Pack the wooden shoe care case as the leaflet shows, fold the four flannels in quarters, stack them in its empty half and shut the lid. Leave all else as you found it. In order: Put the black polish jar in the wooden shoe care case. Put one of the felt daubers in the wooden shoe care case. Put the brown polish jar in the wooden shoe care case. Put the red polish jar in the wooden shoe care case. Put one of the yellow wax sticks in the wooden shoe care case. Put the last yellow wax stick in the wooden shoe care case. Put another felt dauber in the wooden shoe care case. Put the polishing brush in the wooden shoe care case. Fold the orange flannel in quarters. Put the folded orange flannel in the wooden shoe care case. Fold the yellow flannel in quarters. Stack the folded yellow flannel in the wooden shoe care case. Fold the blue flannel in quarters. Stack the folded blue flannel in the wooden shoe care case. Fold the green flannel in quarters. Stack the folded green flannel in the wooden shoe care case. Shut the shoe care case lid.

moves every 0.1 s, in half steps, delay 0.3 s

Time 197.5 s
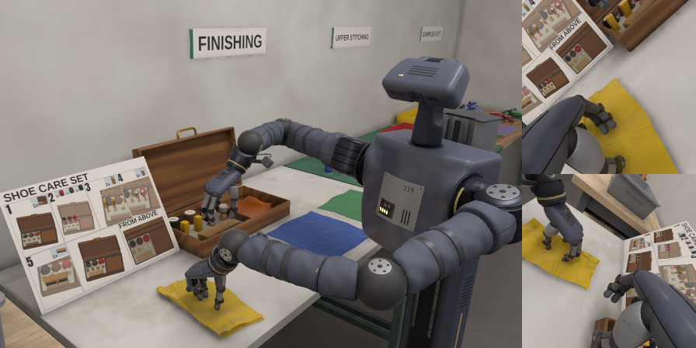C518 R477629546499600500422499438050t515514624i523580625m506580625r490540566l478539560e522590637 L474660495498600502572503430038t514484624i524431625m506432625r490460566l479461560e559610436

Lt501494500i500505500m500506500
Lt501493500i500505500m500506500
Lt501493500i500505500m500506500
Lt501493500i500505500m500506500
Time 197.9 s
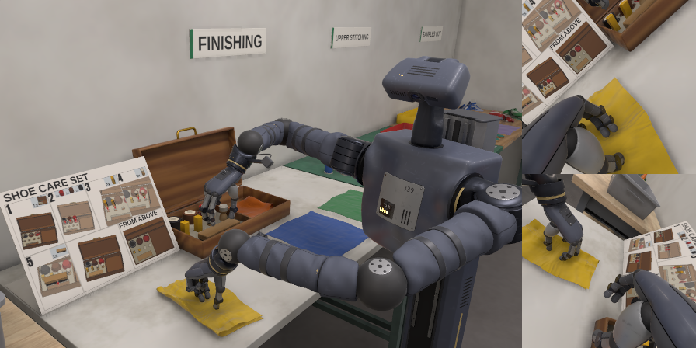C518 R477629546499600500422499438050t515514624i523580625m506580625r490540566l478539560e522590637 L474660495498600502572503430028t514480625i524438625m506438626r490460566l479461560e559610436

Lt500493500i500505500m500506500
Lt500493500i500505500m500506500
Lt500493500i500506500m500506500
Lt501492499i500506499m500505499
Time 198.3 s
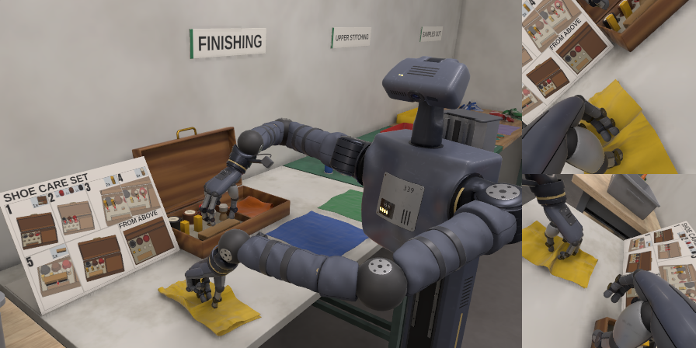C518 R477629546499600500422499438050t515514624i523580625m506580625r490540566l478539560e522590637 L474660495498600502572503430015t515475625i524444626m506445626r490460566l479461560e559610436

Lt501492499
Li500504499m500502499
Lt502483495i497507498m499508496r500500498l500500499
Lt504469487i495514494m498515491r500500497l500500497
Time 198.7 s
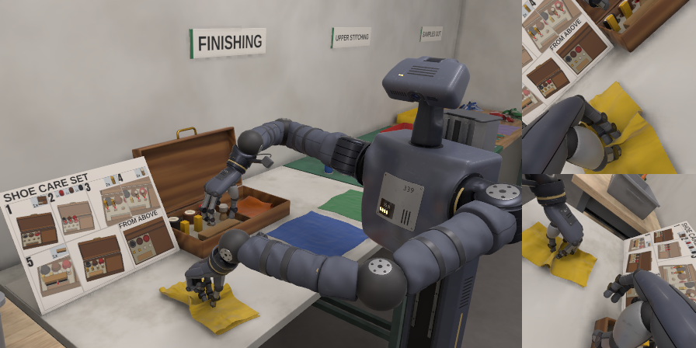C518 R477629546499600500422499438050t515514624i523580625m506580625r490540566l478539560e522590637 L474660495498600503572503430004t514469625i524450626m506451626r490460566l479461560e559610436

Lt505460480i493519491m497520487l501500497
Lr500500497
Lr500500497l501499497
L501510496i493518491
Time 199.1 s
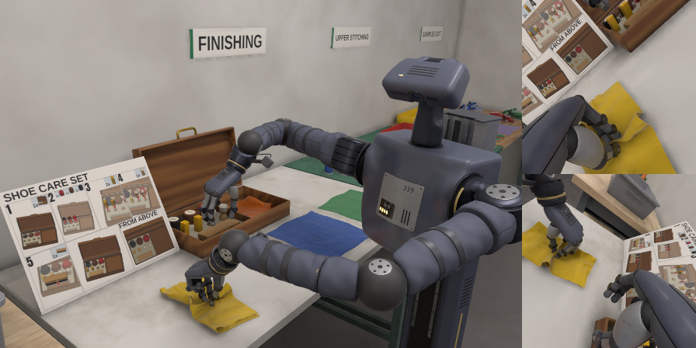C518 R477629546500600500422499438050t515514624i523580625m506580625r490540566l478539560e522590637 L474660495498600503572503430000t514465624i524451625m506451626r491460565l479461559e559610436

Lt506462481r500500497l500500498
Lr499500497l500500498
Ll500500498
Lr500499498l500499498
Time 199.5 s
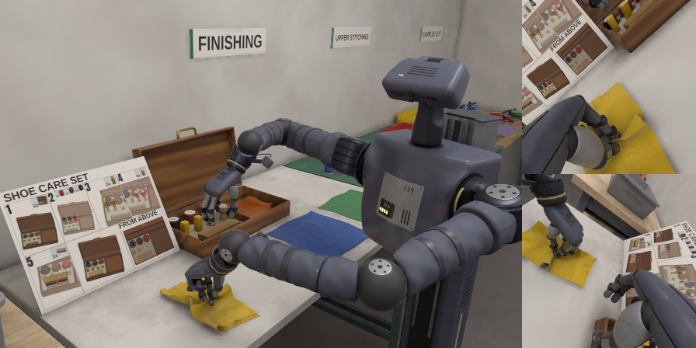C518 R477629546499600500422499438050t515514624i523580625m506580625r490540566l478539560e522590638 L474660495498600503571504430000t514465624i524452625m506451626r491460561l479460555e559610436

L501512496r500499498
Ll500499499
Lr500499499l500499499
hold
L501510496r500498499l500499499
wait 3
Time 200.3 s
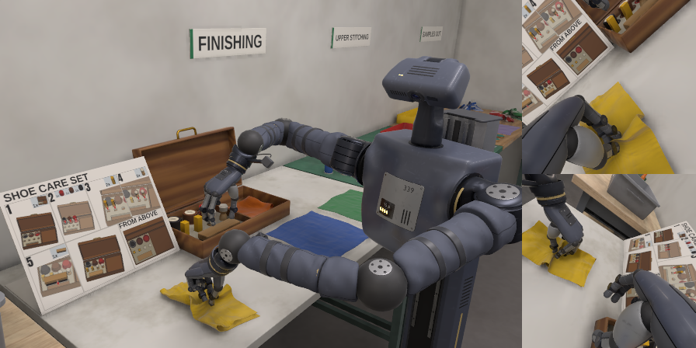C518 R477629546499600500422499438050t515514624i523580625m506580625r490540566l478539560e522590637 L474660495498600503571504430000t514465624i525452625m506451626r490458556l478458551e559610436

L501512496
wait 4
L500500497
L500498497
L500492497
L501480499
L500474500497500500500t506462481
L500474500
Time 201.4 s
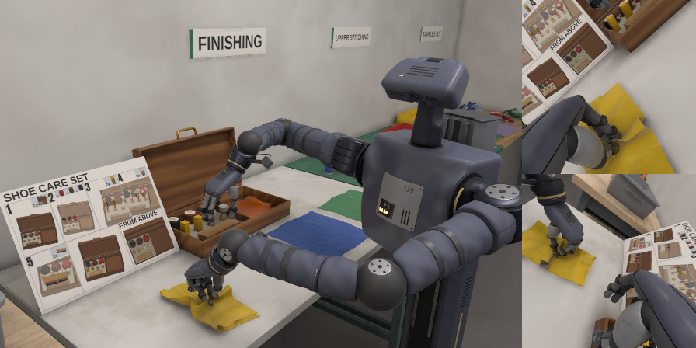C518 R477629546500600500422499438050t515514624i523580625m506580625r490540566l478539560e522590637 L474660495498600503572503430000t514464624i525452625m506451626r490457556l478458551e559610436

L500474500
R500500500 L500474500
L500476500
L500480500
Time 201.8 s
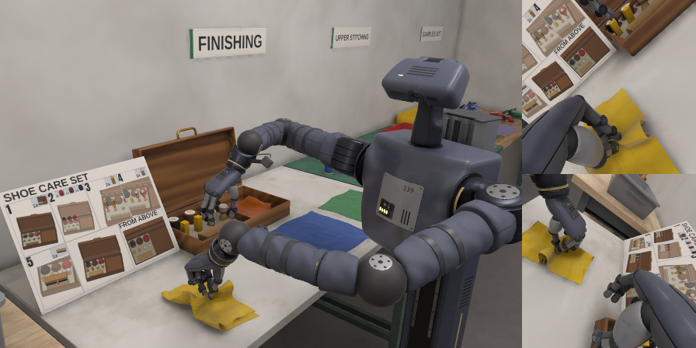C518 R477629546500600500422499438050t515514624i523580625m506580625r490540566l478539560e522590637 L474654495498600501572502430000t514463624i524453625m506451626r490457556l478458551e558607435

L500484500
L501490501
L501494501
hold
